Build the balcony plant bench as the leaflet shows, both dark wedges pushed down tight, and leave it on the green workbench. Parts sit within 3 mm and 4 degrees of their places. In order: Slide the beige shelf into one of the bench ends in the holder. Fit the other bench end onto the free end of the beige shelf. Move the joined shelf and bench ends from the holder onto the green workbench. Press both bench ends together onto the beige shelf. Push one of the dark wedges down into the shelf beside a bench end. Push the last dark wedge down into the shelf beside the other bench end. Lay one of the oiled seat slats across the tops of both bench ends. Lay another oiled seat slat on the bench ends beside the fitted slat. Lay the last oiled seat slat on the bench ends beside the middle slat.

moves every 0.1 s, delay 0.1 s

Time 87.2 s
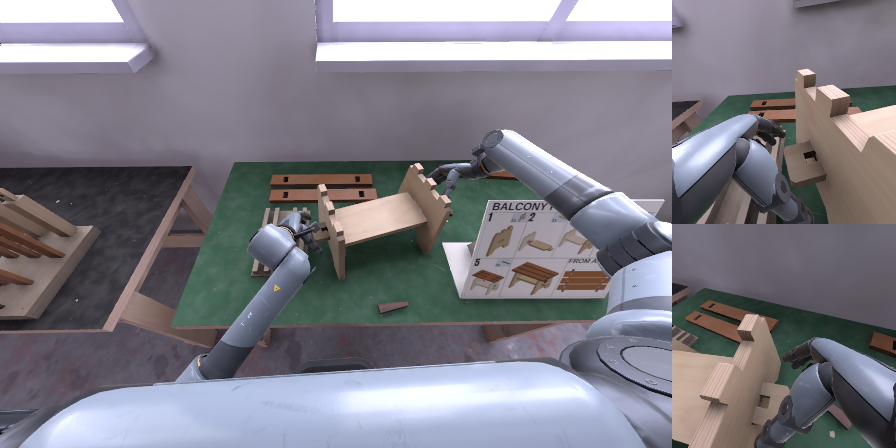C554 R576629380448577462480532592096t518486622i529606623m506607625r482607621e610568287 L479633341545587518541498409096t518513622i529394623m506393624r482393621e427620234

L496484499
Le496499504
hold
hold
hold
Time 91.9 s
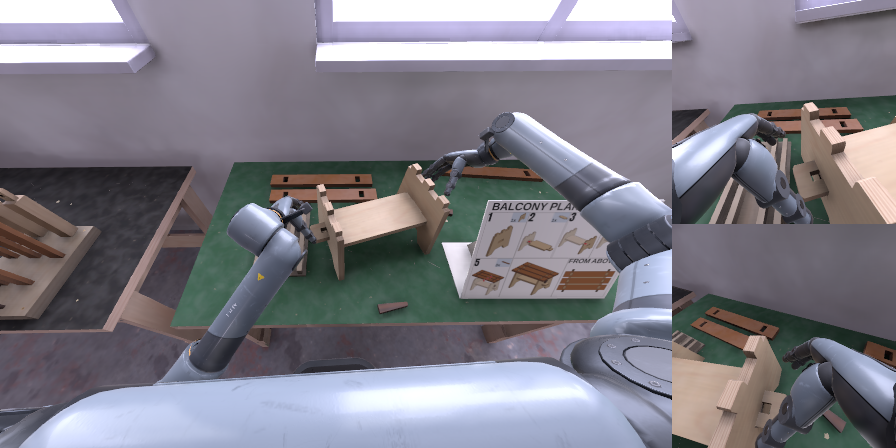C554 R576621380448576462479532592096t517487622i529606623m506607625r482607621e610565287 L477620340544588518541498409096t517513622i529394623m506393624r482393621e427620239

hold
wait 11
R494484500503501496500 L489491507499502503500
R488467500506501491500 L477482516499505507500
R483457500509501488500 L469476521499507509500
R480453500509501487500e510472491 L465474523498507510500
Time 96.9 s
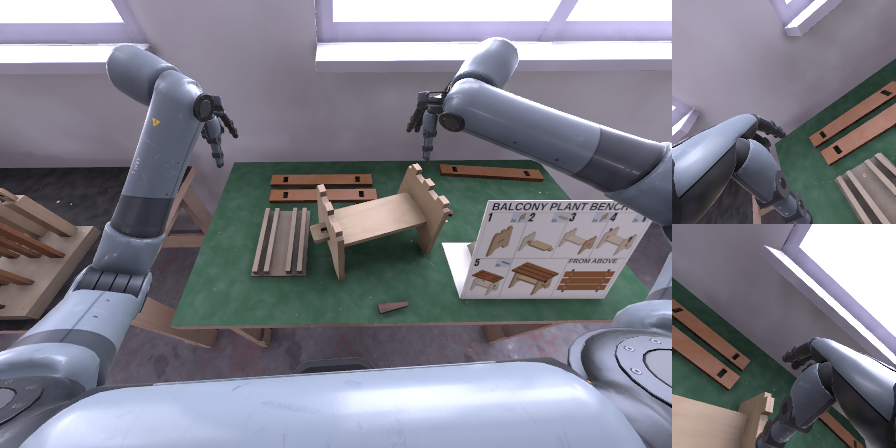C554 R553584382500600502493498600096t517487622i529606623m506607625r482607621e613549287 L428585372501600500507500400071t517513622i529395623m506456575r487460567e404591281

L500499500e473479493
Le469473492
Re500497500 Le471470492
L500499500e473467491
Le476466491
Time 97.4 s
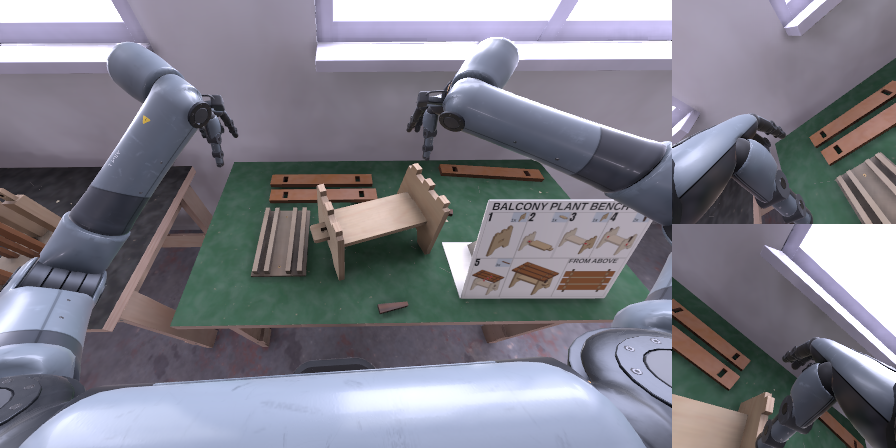C554 R553583382500600502493498600096t517487622i529606623m506607625r482607621e613548287 L428585372500600500507500400071t517513622i529395623m506456575r487460567e390576277

L500499500e479465492
Le483465493
L500499500e486464493
Le490472494
hold
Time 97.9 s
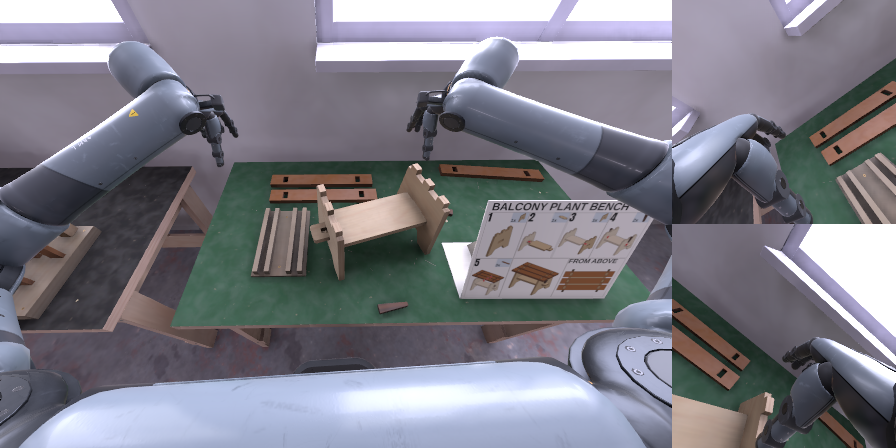C554 R553584382500600502493498600096t517487622i529606623m506607625r482607621e613549287 L428585372500600499507499400071t517513622i529395623m506456575r487460567e381558274

hold
hold
hold
hold
B500500498
B502500492
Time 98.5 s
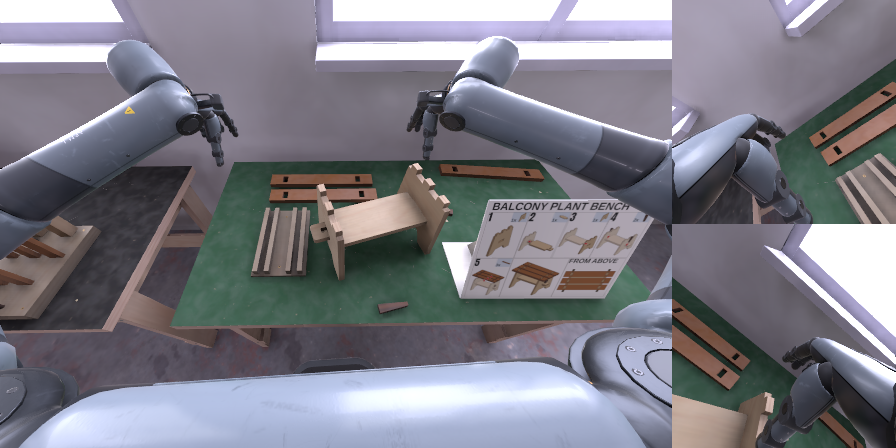C554 R553583382500600502493498600096t517487622i529606623m506607625r482607621e613548287 L428584372501600500507500400071t517513622i529395623m506456575r487460567e381557274

B505500482
B507500470
R502501501 L502500502 B509500461
B512499452
R502500500 B514499445
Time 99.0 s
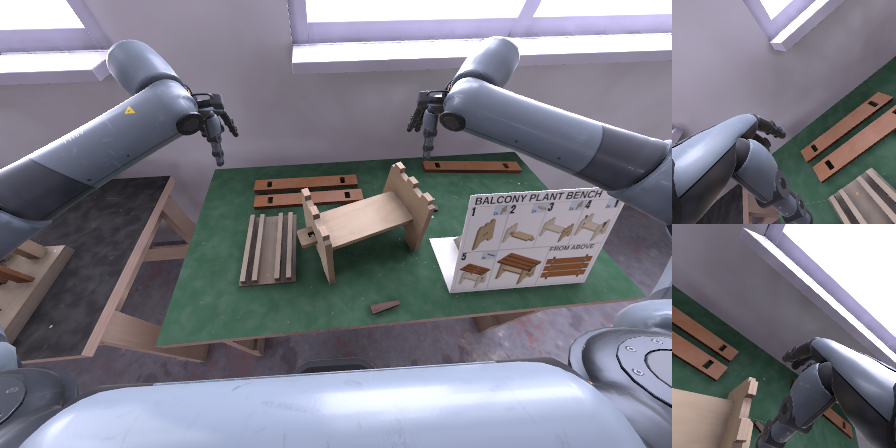C554 R553583382500600502493498600096t517487622i529606623m506607625r482607621e614548287 L428584372501600500507500400071t517513622i529395623m506456575r487460567e381557274

L501500500 B516499438
R501500500500501500500 L501500501500501500500 B517499433
R501500500 B519499427
L502500500 B520499423
R502500500 B520498421
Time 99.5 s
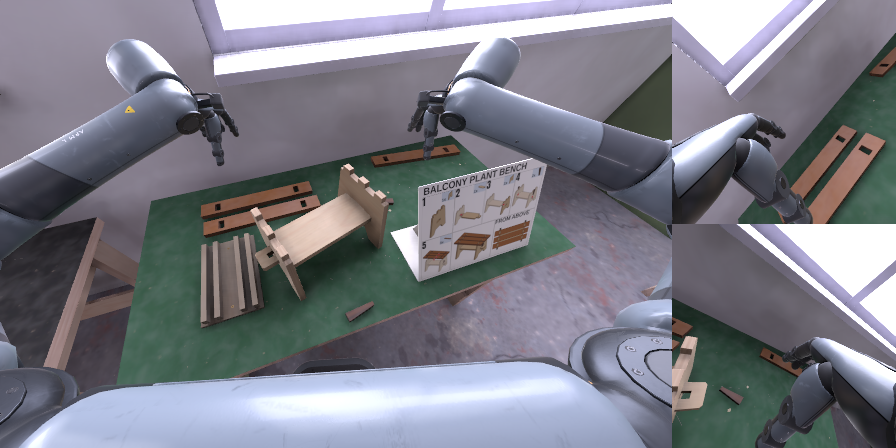C554 R553583382500600502494498600096t517487622i529606623m506607625r482607621e614548287 L428584373501600500506500400071t517513622i529395623m506456575r487460567e382557274

B520498419
B521498418
B520498421
B519498424
B519498427
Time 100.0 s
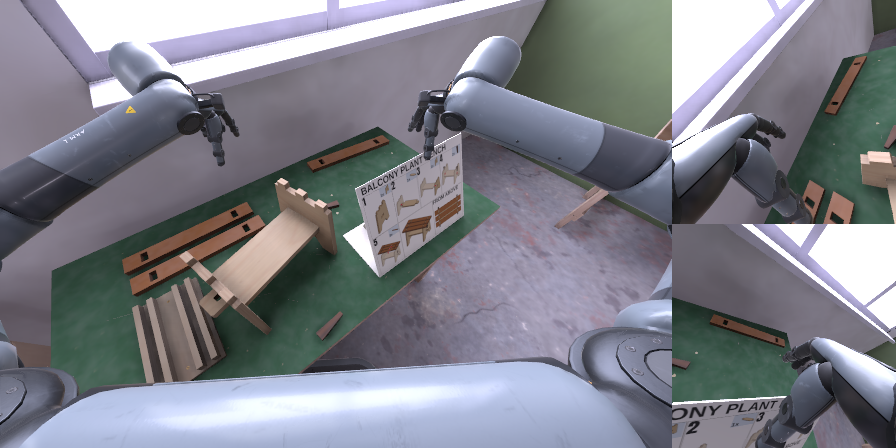C554 R554583381500600502494498600096t517487622i529606623m506607625r482607621e614548286 L429584372501600499506499400071t517513622i529395623m506456575r487460567e381557274

B518499432
B516499439
L499499499 B514499446
R499499499 B512499453
B509499462
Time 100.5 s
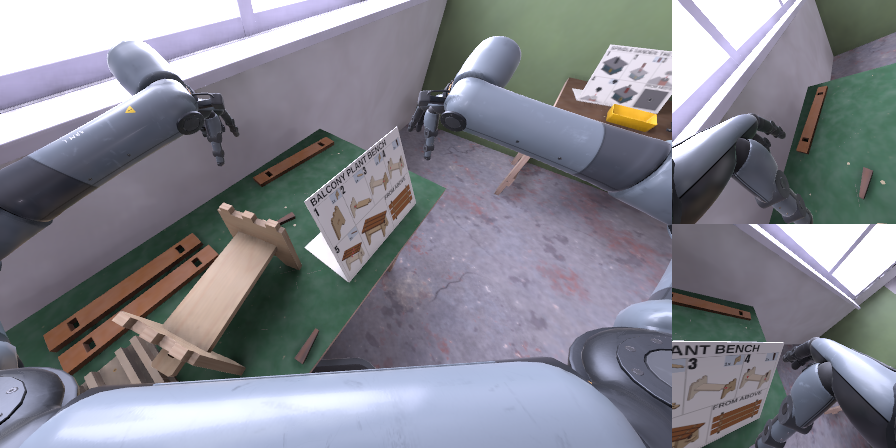C554 R554583382500600502494498600096t517487622i529606623m506607625r482607621e613548287 L428584372501600499506499400071t517513622i529395623m506456575r487460567e381557274

R498499499 L499500499 B507499471
L498500499 B505499480
L498500499 B503499490
R498500500500499500500 L498500499500499500500
hold
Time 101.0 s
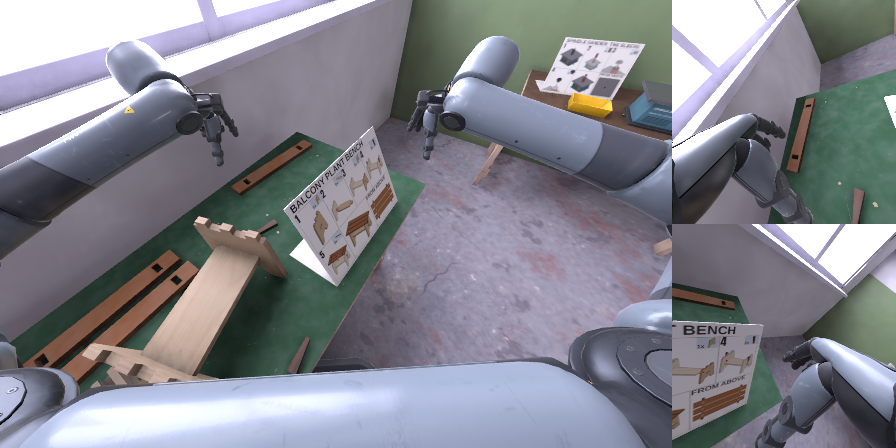C554 R553583382500600502494498600096t517487622i529606623m506607625r482607621e613548287 L428584372501600499507499400071t517513622i529395623m506456575r487460567e381557273

hold
hold
hold
B500500500
hold
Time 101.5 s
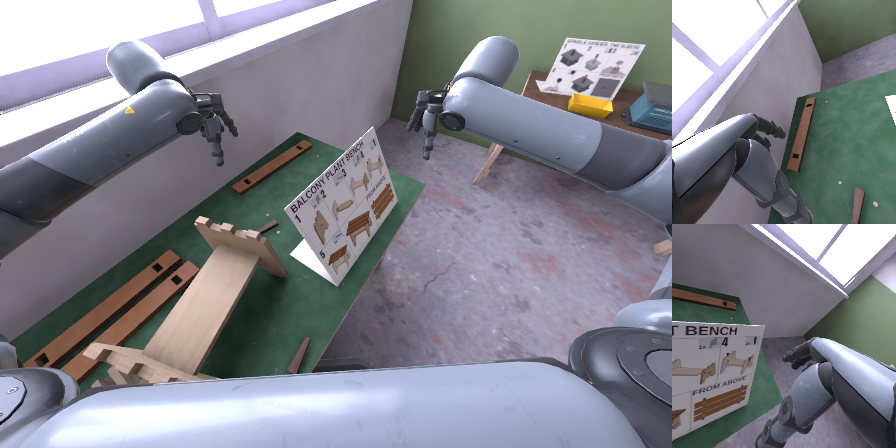C554 R553583382500600502493498600096t517487622i529606623m506607625r482607621e613548287 L428584372501600499507499400071t517513622i529395623m506456575r487460567e381557274

hold
hold
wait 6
L500506498501507500500t500495501i499510501
L501513497501514500500t499490502i498516502
L501518496501517500500t499490501i498515501
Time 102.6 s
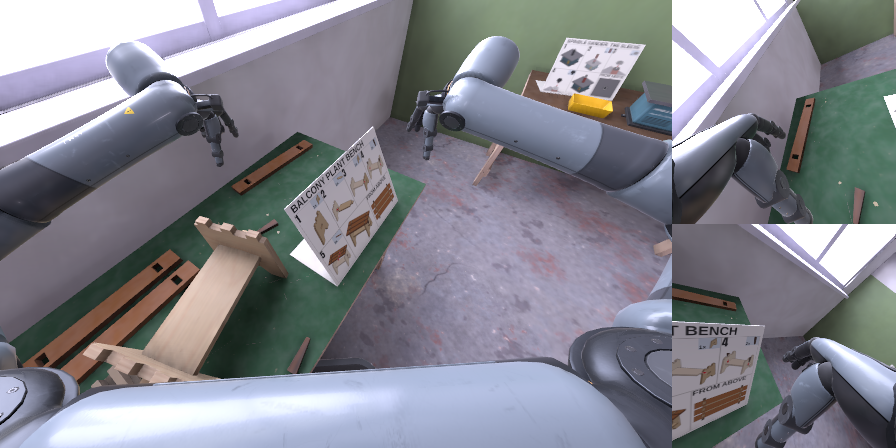C554 R553583382500600502493498600096t517487622i529606623m506607625r482607621e613548287 L428586372500600500500500400064t517510623i528402625m506456575r487460567e380558271

L501519496502518500500t500488500i499513500
L501518496502518501500t500489500i499511500
L502518496502519501500t500488500i499511500
L502518496501519500500t500488500i500505500
L501519496501519500500t500489500i500505500
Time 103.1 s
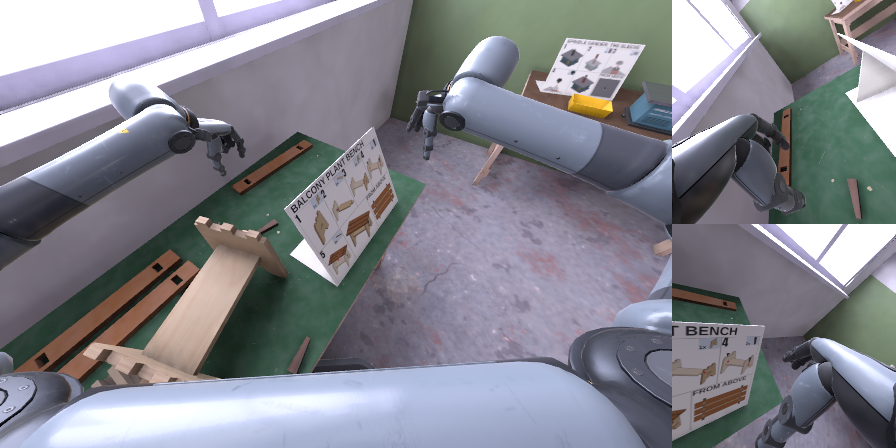C554 R553583382500600502493498600096t517487622i529606623m506607625r482607621e613548287 L429596370500600503466503406036t517491624i526422625m506456575r487460567e378560267

L501518497502518500500t500501500i500501500
L501519496501518500500t500497500i499509499m500500499r500500499
L501518496501519500500t500501500i500502500m500501500r500500499
L502518496502519500500t500496500r500501500
L501519496502519501500t500498500i500501500r500500501
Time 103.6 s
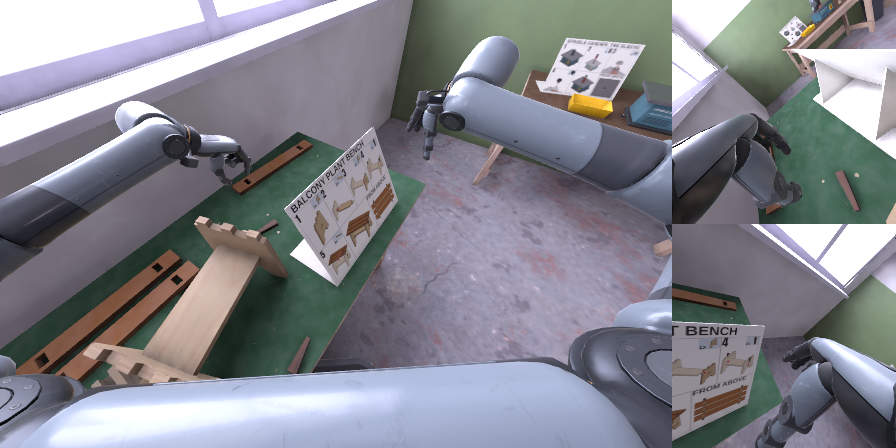C554 R553583382500600502493498600096t517487622i529606623m506607625r482607621e613548287 L430606368501600505436505423026t517485624i526428625m506456575r487460566e378563266

L501519496501519501500t501488498i499511497m500500498r500500499
L502518496501519500500t500498500i500499500m500499500r500499500
L501518496501519500500t499500500
L501518496502519501500m500500501r500500501
L501518497502519501500t500501500
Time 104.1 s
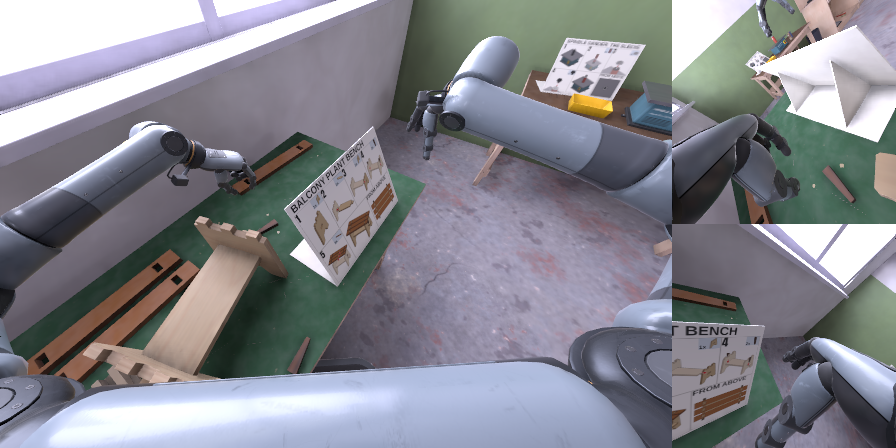C554 R553583382500600502493498600096t517487622i529606623m506607625r482607621e613548287 L430616366503600507413506451022t517480623i526428625m506456575r487459567e381568269

L502518496501519500500
L502518496501518500500
L501519497502518501500
L501519497502519501500
L501518496501519501500
